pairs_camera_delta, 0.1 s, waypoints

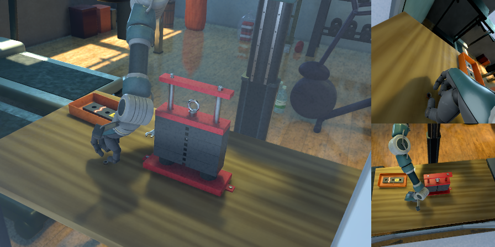R -227 102 963, -7 86 50, -78 -36 51, 11, tips 17 28 106, 17 65 108, 7 43 74, -10 40 66, -22 39 60. Base. Camera 1395, 7 -87 -49

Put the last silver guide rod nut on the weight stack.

position x=+0 y=+2 z=+1 rotation rx=-0.4 ry=+0.1 rz=+0.3 grip=+1 thumb thumb_x=+0 thumb_y=+0 thumb_z=+0 index index_x=+0 index_y=+0 index_z=+0 middle middle_x=+0 middle_y=+0 middle_z=+0 ring ring_x=+0 ring_y=+0 ring_z=-1 little little_x=+1 little_y=+1 little_z=-1 | base forward=+0 left=+0 turn_left=+0.0
